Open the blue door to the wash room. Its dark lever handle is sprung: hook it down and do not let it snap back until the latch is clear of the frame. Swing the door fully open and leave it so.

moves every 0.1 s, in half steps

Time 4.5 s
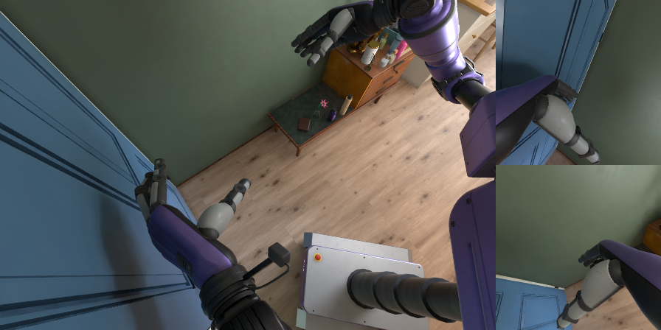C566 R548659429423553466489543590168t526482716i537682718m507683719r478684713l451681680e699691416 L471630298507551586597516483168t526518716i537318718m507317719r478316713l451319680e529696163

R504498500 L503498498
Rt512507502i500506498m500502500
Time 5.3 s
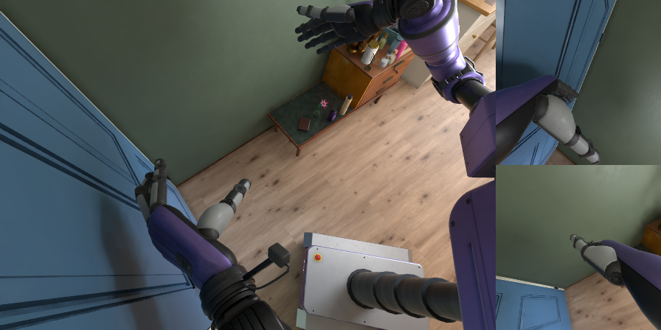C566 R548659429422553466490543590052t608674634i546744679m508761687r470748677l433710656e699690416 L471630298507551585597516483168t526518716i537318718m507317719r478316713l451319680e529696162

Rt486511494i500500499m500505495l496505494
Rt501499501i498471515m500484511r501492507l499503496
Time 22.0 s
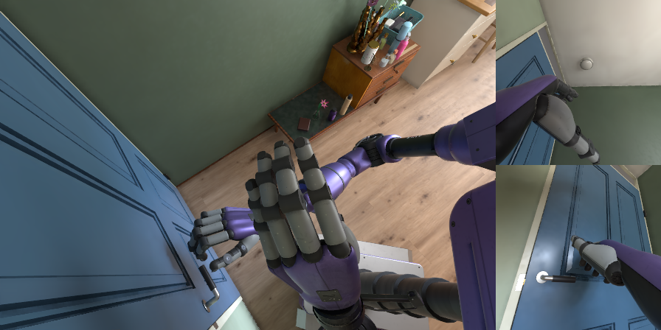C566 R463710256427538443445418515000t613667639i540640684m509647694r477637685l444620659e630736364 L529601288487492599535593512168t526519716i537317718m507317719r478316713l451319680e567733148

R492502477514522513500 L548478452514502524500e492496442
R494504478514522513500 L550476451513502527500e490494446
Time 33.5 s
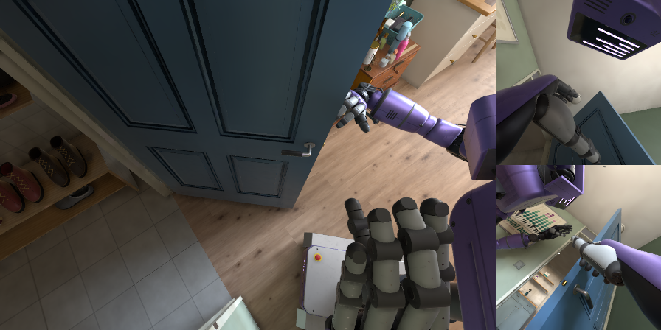C566 R577711375423518439498404473000t613667640i540640683m508647695r477637685l444620659e721727360 L548591267493471596500596529168t526519716i537317718m507317719r478316713l451319680e568733131

R539494411512508530500e504530415
R521496400515508526500e497528414
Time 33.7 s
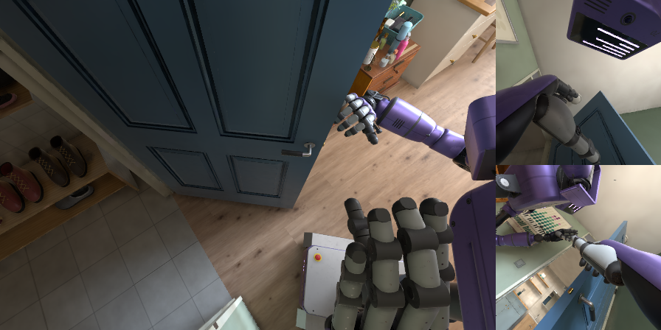C566 R581710366418513444507406467000t613667640i540640683m508647695r477637685l444620659e725729348 L548591268493471596500596529168t526519716i537317718m507317719r478316713l451319680e568733131

R504498394517508522500e495524420
R484500396515512519500e513504454
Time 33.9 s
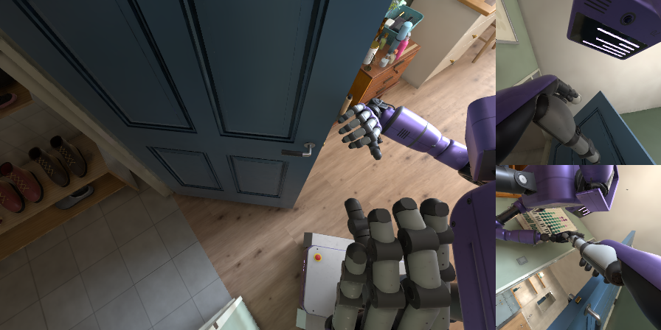C566 R580710355414511450512410459000t613667640i540640683m508647695r477637685l444620659e727730336 L548590267493471596500596529168t526519716i537317718m507317719r478316713l451319680e568733131

R465502403515514514500e529484495
R449502416516518512500e524480514
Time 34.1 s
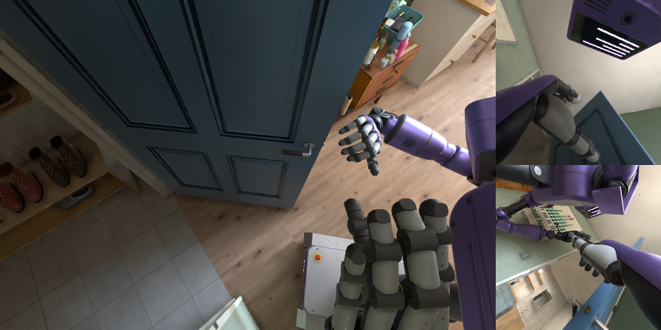C566 R576710345410510457513413452000t613667640i540640683m508647695r477637685l444620659e733728332 L548591267493471596500596529168t526519716i537317718m507317719r478316713l451319680e568733131

R435502436514524508500e509490516
R426500459510526506500e489506509
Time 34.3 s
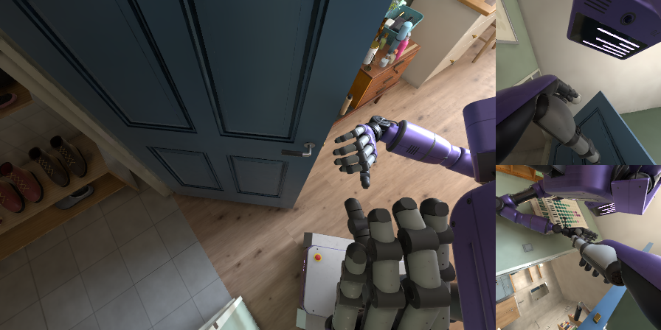C566 R570710339407510464511416447000t613667640i540640683m508647695r477637685l444620659e736725332 L548590267493471596500596529168t526519716i537317718m507317719r478316713l451319680e568733131

R423498482507528505500e475516512
R427496501505526501500e469520518
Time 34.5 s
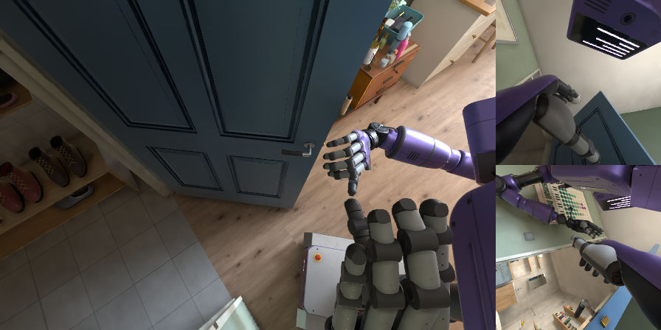C566 R558710336403510478504418442000t613667640i540640683m508647695r477637685l444620659e736726331 L548591267493471596500596529168t526519716i537317718m507317719r478316713l451319680e568733131

R438496513503522501500e461526509
R453494515502518503500e461526509
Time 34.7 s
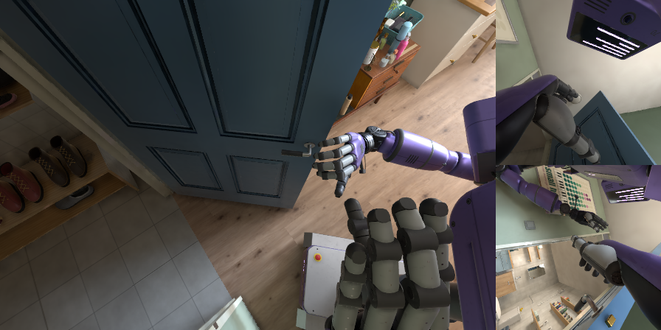C566 R550709338401511487498419441000t613667640i540640683m508647695r477637685l444620659e733727331 L548591267493472596500596529168t526519716i537317718m507317719r478316713l451319680e568733131

R465496515501516502500e470516524
R479498512501510502500e477510532
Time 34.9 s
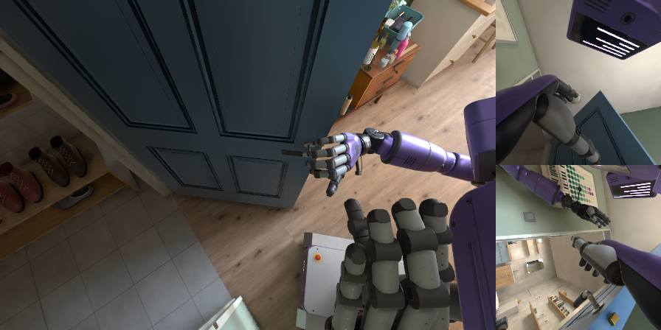C566 R546709340401511492496420441000t613667640i540640683m508647695r477637685l444620659e732728332 L548591267493472596500596528168t526519716i537317718m507317719r478316713l451319680e568733131

R494498506501504502500e479510524 L504498500
hold
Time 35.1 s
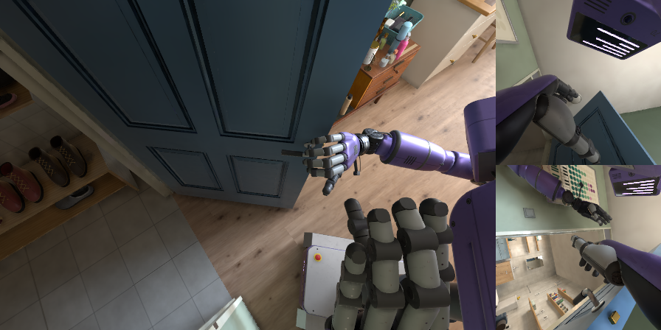C566 R544709341401511495494420441000t613667640i540640683m508647695r477637685l444620659e732728334 L548591267493472596500596528168t526519716i537317718m507317719r478316713l451319680e568733131

hold
hold
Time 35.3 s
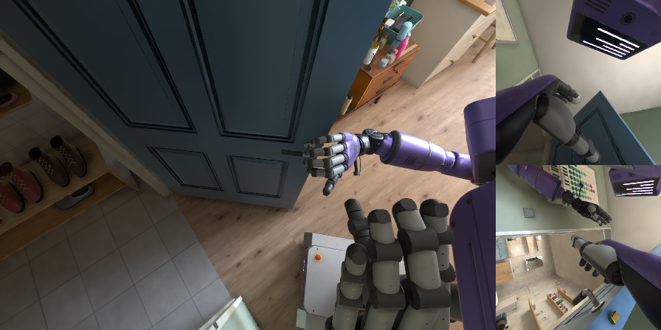C566 R544709341401511495494420441000t613667640i540640683m508647695r477637685l444620659e732728333 L548591267493472596500596529168t526519716i537317718m507317719r478316713l451319680e568733131

R504500514
R506498527
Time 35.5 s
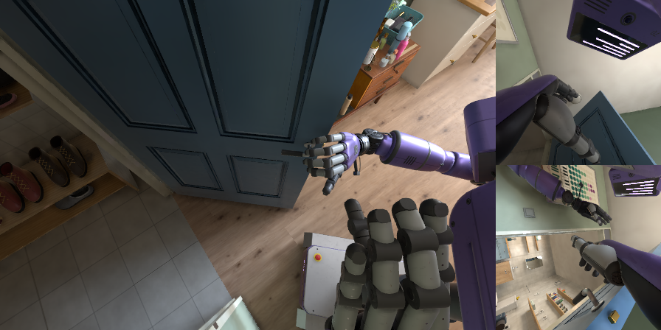C566 R544709342401511496494420441000t613667640i540640683m508647695r477637685l444620659e732728334 L548591267493472596500596528168t526519716i537317718m507317719r478316713l451319680e568733131

R506498531
R506500531
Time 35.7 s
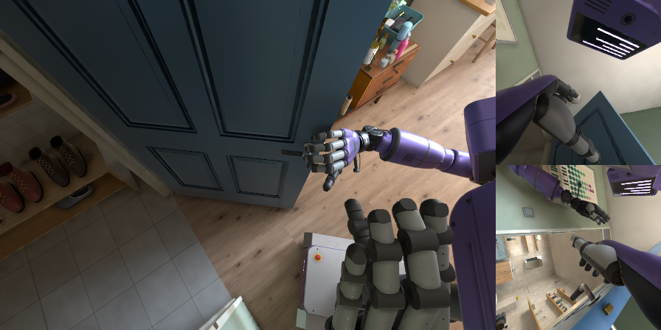C566 R545709346401511495494420441000t613667640i540640683m508647695r477637685l444620659e732727336 L548591267493472596500596528168t526519716i537317718m507317719r478316713l451319680e568733131

R509500532
R512498537501502497500
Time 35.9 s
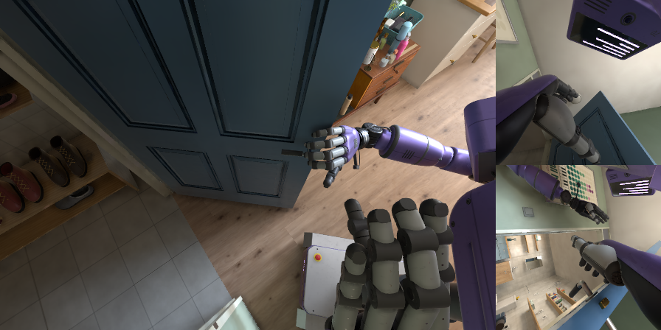C566 R546709349401511495495420440000t613667640i540640683m508647695r477637685l445620660e732727337 L548591267493472596500596528168t526519716i537317718m507317719r478316713l451319680e568733131

R514498549
R516498560501500497500
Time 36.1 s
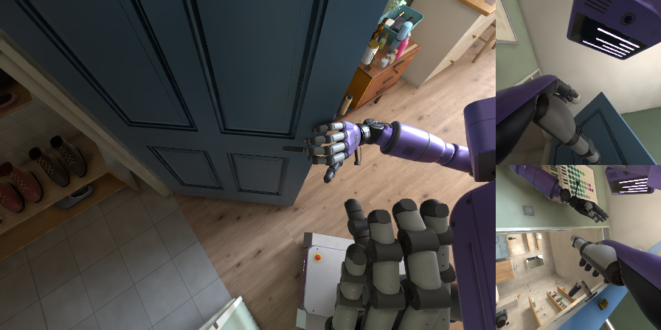C566 R547709354401512495493420440000t613667640i540640683m508647695r477637685l445620660e733726341 L548591267493472596500596528168t526519716i537317718m507317719r478316713l451319680e568733131

R517498573502500496500e483494558
R517498585501500495500e482492561
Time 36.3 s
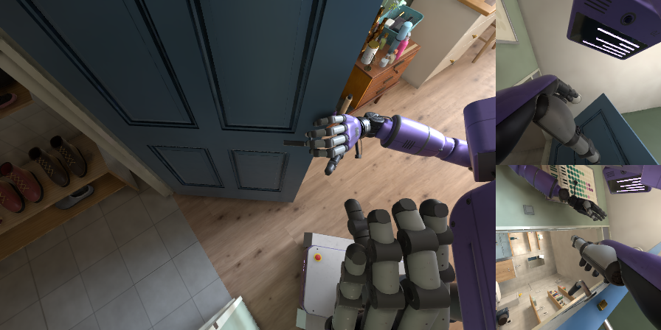C566 R549709362401513495493421439000t613667640i540640683m508647695r477637685l445620660e733724345 L548591267493472596500596528168t526519716i537317718m507317719r478316713l451319680e568733131

R515498591501502495500
R513498592501502495500
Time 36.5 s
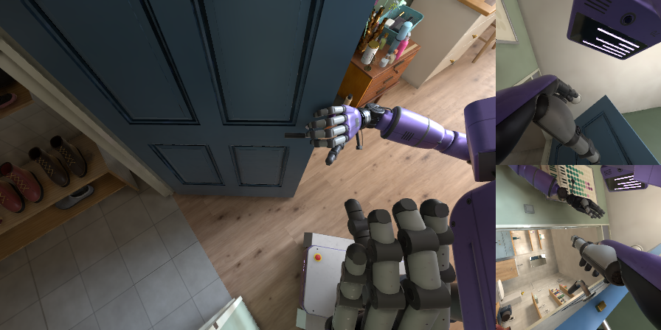C566 R551709372401515494491422438000t613667640i540640683m508647695r477637685l445620660e733722351 L548591267493472596500596528168t526519716i537317718m507317719r478316713l451319680e568733131

R510498586501502495500l499500499
R508496583502504496500
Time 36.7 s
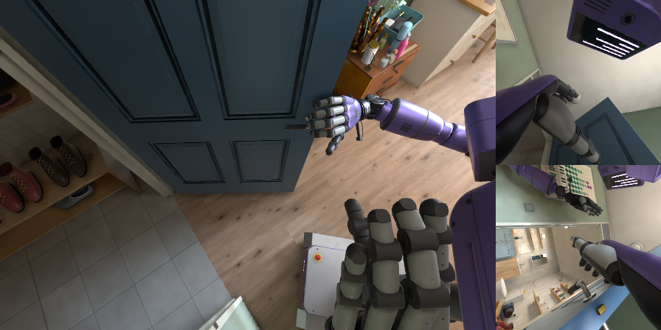C566 R552709382402517493491422438000t613667640i540640683m508647695r477637685l444620659e732720358 L548591267493472596500596528168t526519716i537317718m507317719r478316713l451319680e568733131

R506496579502504496500
R507498577503504494500l500500501
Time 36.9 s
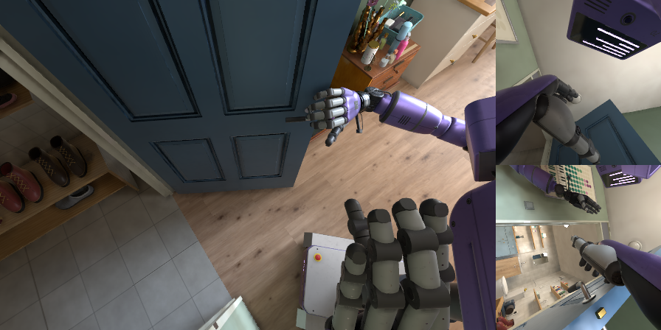C566 R553708391402518494490423438000t613667640i540640683m508647695r477637685l444620659e730719363 L548591267493472596500596528168t526519716i537317718m507317719r478316713l451319680e568733131

R503500574503504494500
R502498572501504495500
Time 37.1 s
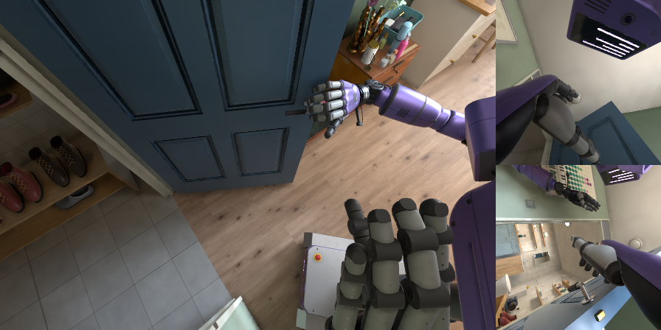C566 R553709399402520494488423437000t613667640i540640683m508647695r477637685l444620660e729716368 L548591267493472596500596528168t526519716i537317718m507317719r478316713l451319680e568733131

R501498566501504495500e471490549
R500498564504504495500e470490547
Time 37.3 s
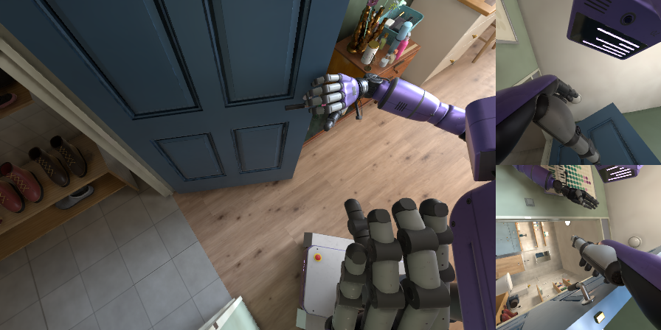C566 R553709407402521494487424437000t613667640i540640683m508647695r477637685l444620660e728715373 L548591267493472596500596528168t526519716i537317718m507317719r478316713l451319680e568733131

R500498560504504495500e471488549
R498498557e471486549
